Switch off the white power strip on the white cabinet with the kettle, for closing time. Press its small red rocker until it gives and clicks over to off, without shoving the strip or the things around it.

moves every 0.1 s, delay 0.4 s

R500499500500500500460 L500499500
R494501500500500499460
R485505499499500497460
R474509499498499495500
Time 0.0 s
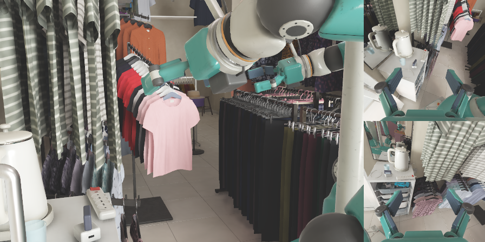C510 R549514501404526508500472596096e634490431 L499507385450539577583495556096e598498341

R464512499498499493460
R457514498498499492460
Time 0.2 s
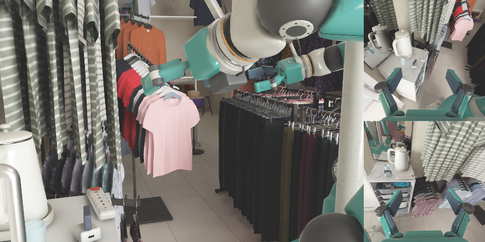C510 R549514501404526508501472596096e634490431 L499507385450539577583495556096e598498341

R453515498497500491460
R451515497497500491460
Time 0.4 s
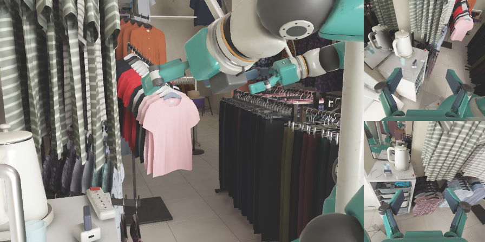C510 R545516500405529508499473596086e638491435 L499507384450539577583495556096e598498341

R450516497498499491463
R451517497498499491500
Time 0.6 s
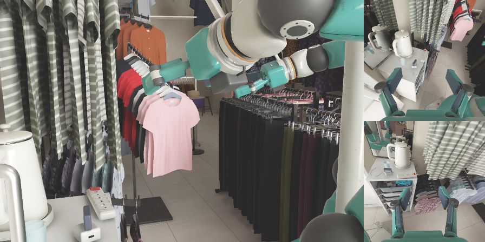C510 R536519500406535506497474597059e643492445 L499507385450539577583495556096e598498342

R452518497497499491500
R452519497497499491500
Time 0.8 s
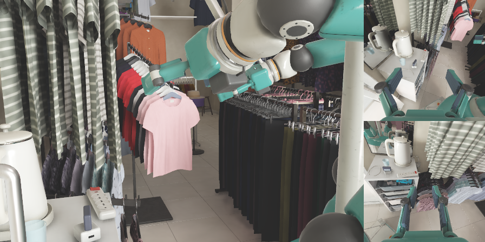C510 R528522499408540505495476597037e641491457 L499507385450539577583495556096e598498342

R452520498497500491500
R452521498497500491500
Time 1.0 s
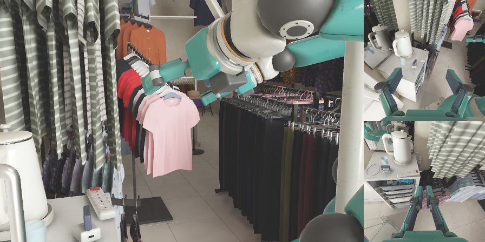C510 R517525498411546504493478597008e633489467 L499507385450539577583495556096e598498342

R453522498497499491500
R454523498497499491500
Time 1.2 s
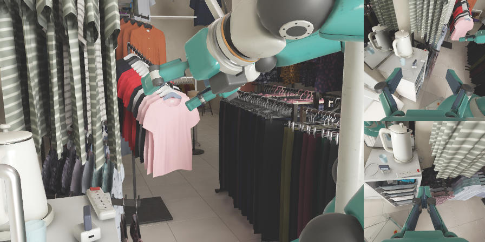C510 R507529497415552502490481598000e623487473 L499507385450539577583495556096e598498342

R455524498497499491500
R456526497497499491500
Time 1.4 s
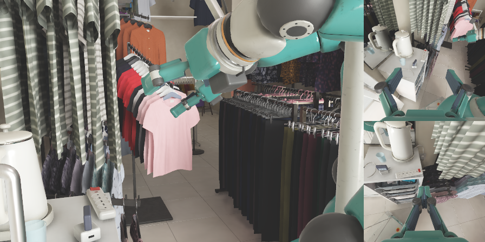C510 R493535496420560500488484598000e611486478 L499507385450539577583495556096e598498341

R458528497497500491500
R459531497498500491500
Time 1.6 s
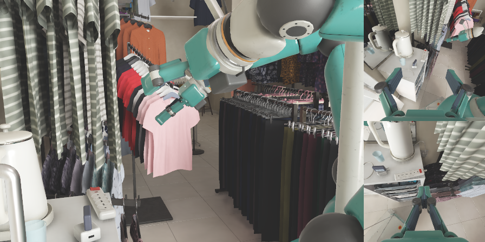C510 R483540496424565498486487598000e599487481 L499507385450539577583495556096e598498341

R461533497498499491500
R466533497497499492500
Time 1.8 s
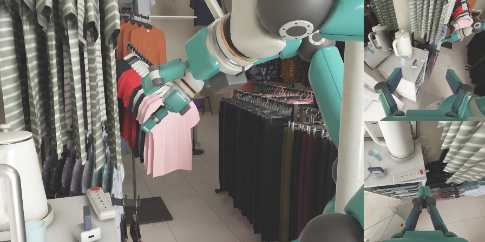C510 R473546495429570496484490598000e586489483 L499507385450539577583495556096e598498341

R473531497498499493500
R481526498498500494500
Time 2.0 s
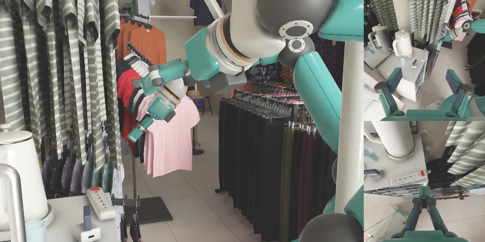C510 R463552494434575494484493598000e574494484 L499507385450539577583495556096e598498341

R488519498499500496500
R494511499500500498500
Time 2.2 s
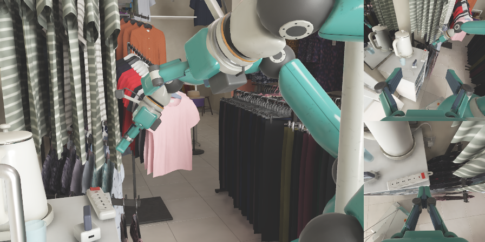C510 R455560493440580492482496598000e562500485 L499507385450539577583495556096e598498341

R498503500
hold
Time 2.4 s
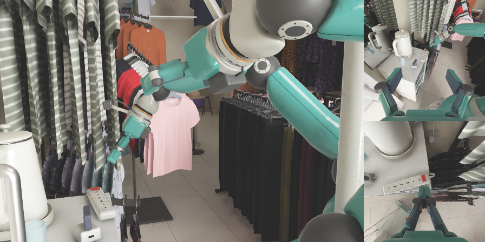C510 R449567492445583491481499598000e553506485 L498507385450539577583495556096e598498341

hold
hold
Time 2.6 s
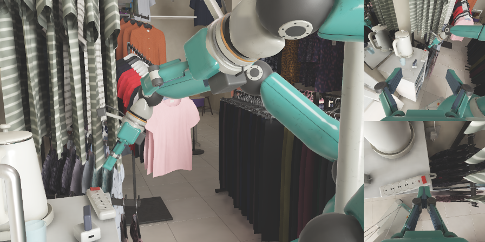C510 R447571492447584490481500598000e548510484 L498507385450539577583495556096e598498341

hold
hold
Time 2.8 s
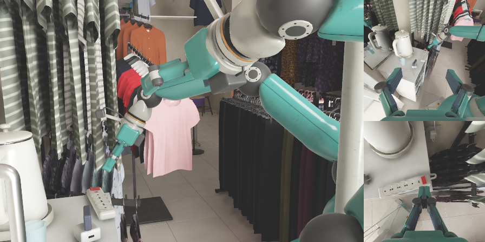C510 R447571492447584490482500598000e547511484 L499507385450539577583495556096e598498341

R501498500
hold
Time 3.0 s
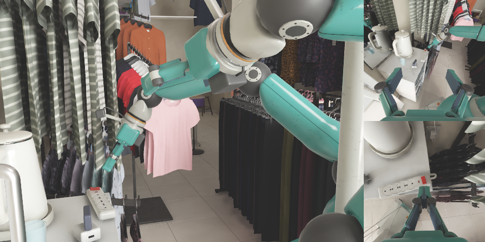C510 R447571492447584490482500598000e548511484 L499507385450539577583495556096e598498341

hold
R499499499
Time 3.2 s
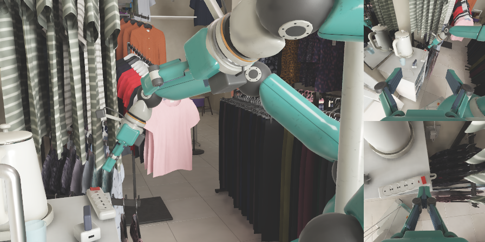C510 R447571492447584490482500598000e548511484 L499507385450539577583495556096e598498341

R492501497
R484504496
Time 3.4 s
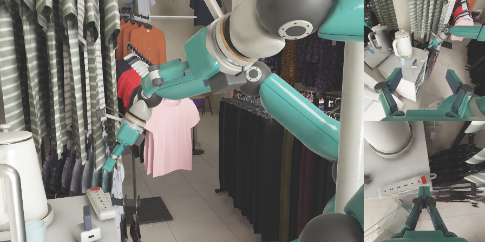C510 R447571492447584490482500598000e548511484 L499507385450539577583495556096e598498341

R478508495
R476512494
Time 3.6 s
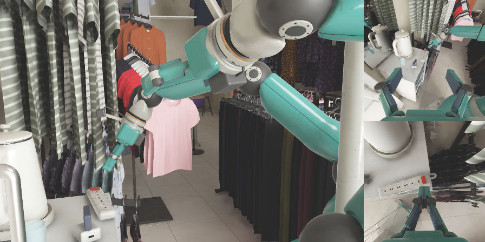C510 R447571492447584490482500598000e548511484 L499507385450539577583495556096e598498341

R480515495
R487517497
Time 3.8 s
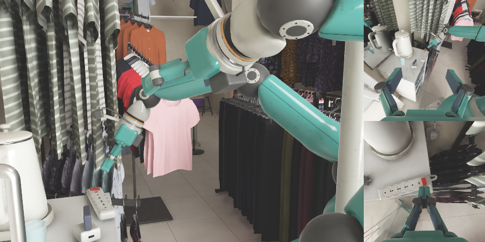C510 R445572491447584490481500598000e546512484 L499507385450539577583495556096e598498341

R494516498
R498515499
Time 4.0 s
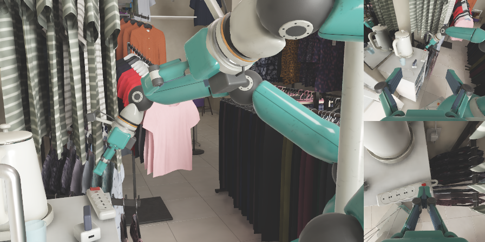C510 R440574490447585490481500598000e542517483 L499507385450539577583495556096e598498341

R500513500
R501513500
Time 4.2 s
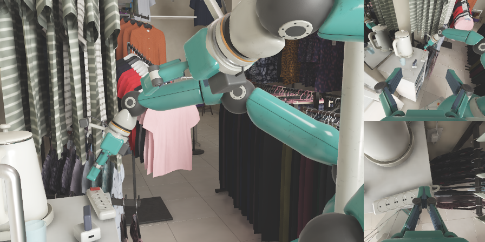C510 R435578489447585490482500598000e537522481 L498507385450539577583495556096e598498341

hold
R501513500
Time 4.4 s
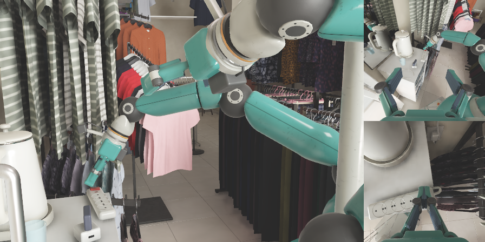C510 R434582488447584490482500598000e536524481 L499507385450539577583495556096e598498341

hold
hold
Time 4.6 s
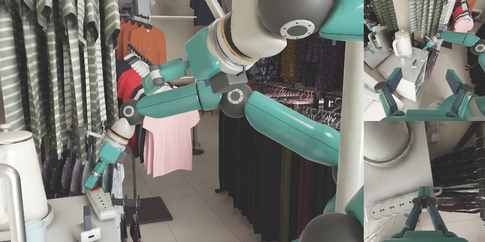C510 R434582488446584491482499598000e536525481 L499507384450539577583495556096e598497341

R500501500
R501488500
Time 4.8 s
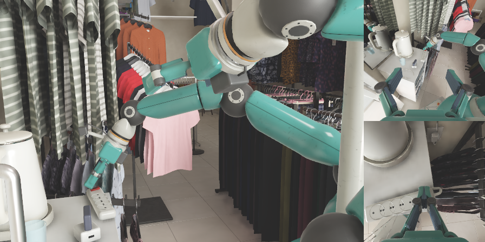C510 R434582488445583491482499598000e536524481 L499507384450539577583495556096e598497342

R504477500
R512469500500500500540
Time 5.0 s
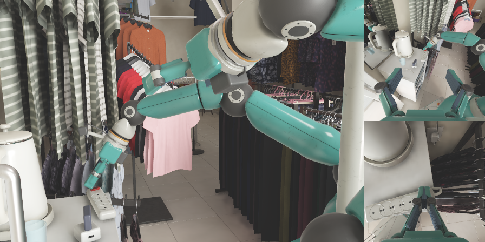C510 R434583488445583491482499598000e536524481 L499507384450539577583495556096e598497342

R524466499500500500540
R534466500500500500540
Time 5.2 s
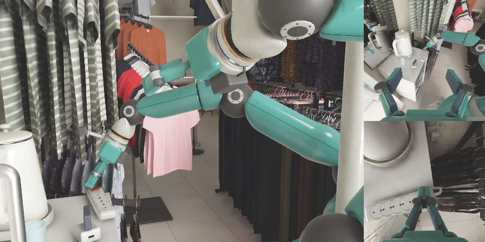C510 R434582488447584490482500598000e536525481 L499507385450539577583495556096e598498342

R540469500500500500540
R543472499499500500540
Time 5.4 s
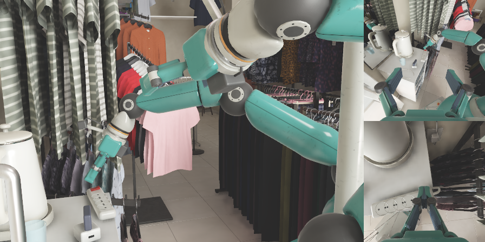C510 R436577489447584490482500598000e536523481 L498507385450539577583495556096e598498341

R541476499499500499540
R537480500500500499540
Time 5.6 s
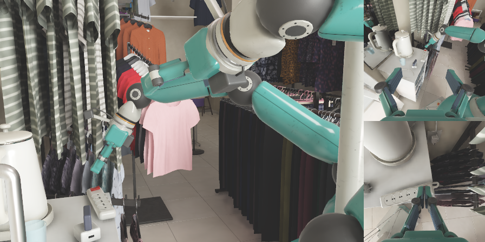C510 R441569489447584491482499598005e541517481 L499507385450539577583495556096e598498341

R529485500500499499540
R520490500500499499530
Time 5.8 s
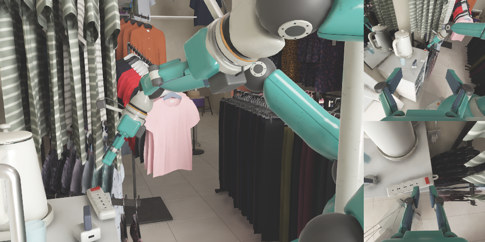C510 R448565489447584491482499598024e550508482 L498507385450539577583495556096e598498341

R510495500
R503498500
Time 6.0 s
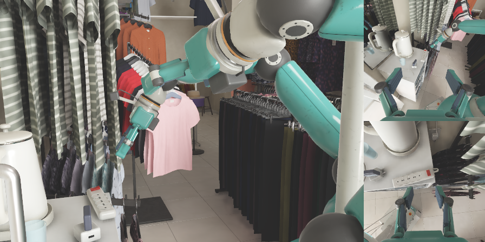C510 R459558489447584490482500598059e559501483 L499507385450539577583495556096e598498341

hold
hold
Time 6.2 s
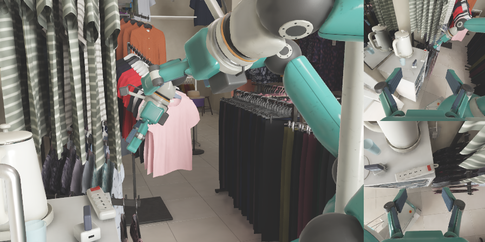C510 R465555489447584490481500598087e565497483 L499507385450539577583495556096e598498341

hold
hold
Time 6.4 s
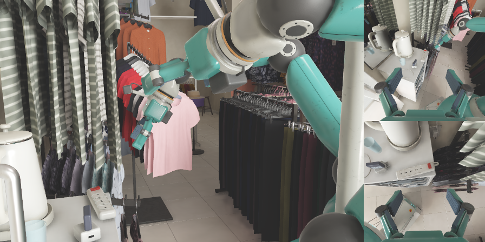C510 R467555489447584490481500598096e568496483 L499507385450539577583495556096e598498342

hold
hold
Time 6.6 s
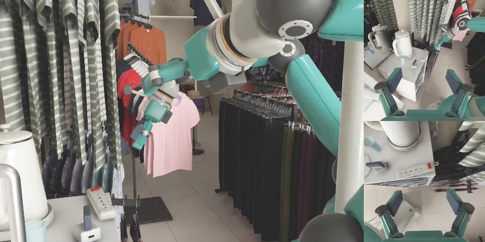C510 R467555489447584490481500598096e568496483 L499507385450539577583495556096e598498341

hold
hold
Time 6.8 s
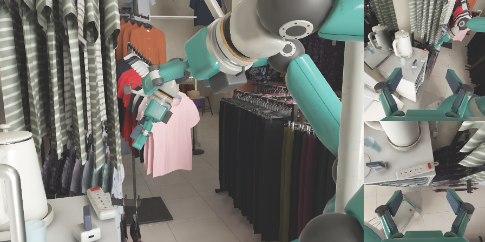C510 R467555489447584490481500598096e568496483 L499507385450539577583495556096e598498341

hold
hold
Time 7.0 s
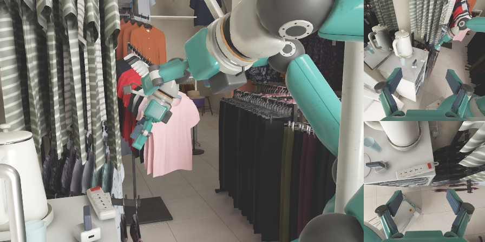C510 R467555489447585490481500598096e568496483 L499507385450539577583495556096e598498341

hold
hold
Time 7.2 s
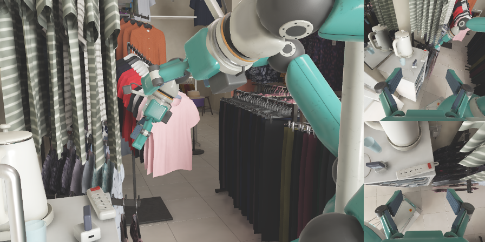C510 R467555489447585490481500598096e568496483 L499507385450539577583495556096e598498341

hold
hold
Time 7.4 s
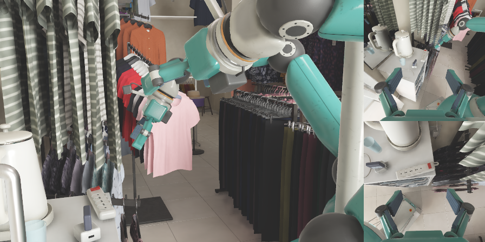C510 R467555489447584490481500598096e568496483 L499507385450539577583495556096e598498341

hold
hold
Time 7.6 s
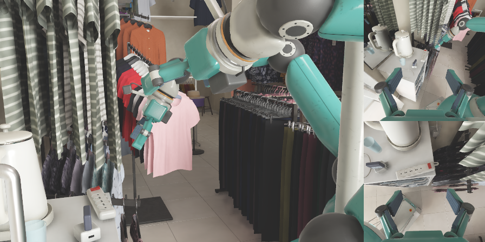C510 R467555489447584490481500598096e568496483 L499507385450539577583495556096e598498341

hold
hold
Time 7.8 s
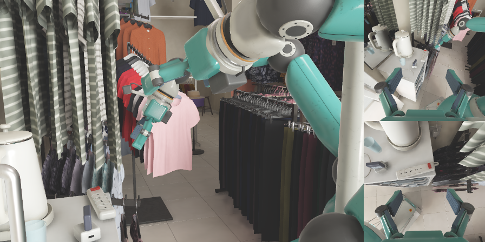C510 R467555489447584490481500598096e568496483 L499507385450539577583495556096e598498341

done
